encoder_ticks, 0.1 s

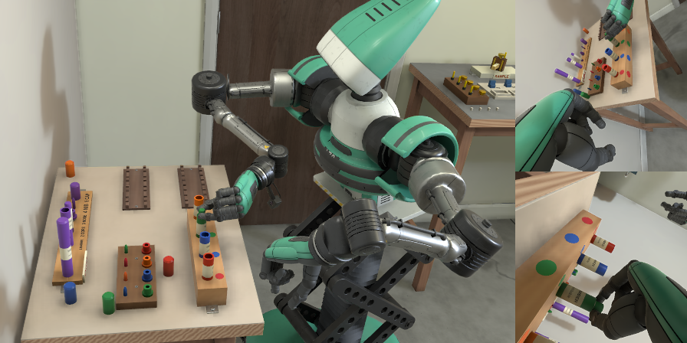R joints 96 24 -99 124 3 -79 14, 507 57 106, 93 -28 -25, 29 96 1, 2, tips 15 34 124, 16 59 126, 7 44 67, -10 41 60, -21 40 54. L joints 95 68 -57 69 112 -97 -72, 526 422 187, 18 3 -98, -23 97 -1, 14, tips 15 -26 125, 15 -67 126, 6 -43 74, -10 -40 66, -22 -39 59. Torso joints 219. Base. Camera 956 1001 843, -45 -73 -51, -88 47 9
3146,2322,920,3463,2077,1150,2209,2,15,34,124,16,59,126,7,44,67,-10,41,60,-21,40,54,3130,2820,1401,2838,3326,943,1234,14,15,-26,125,15,-67,126,6,-43,74,-10,-40,66,-22,-39,59,219,0,0,2048

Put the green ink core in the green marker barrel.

3146,2323,921,3463,2079,1151,2209,0,16,37,123,16,54,124,7,44,67,-10,41,60,-21,40,55,3132,2810,1402,2848,3323,949,1252,14,14,-26,124,15,-67,126,6,-44,75,-10,-40,66,-21,-39,59,219,0,0,2048
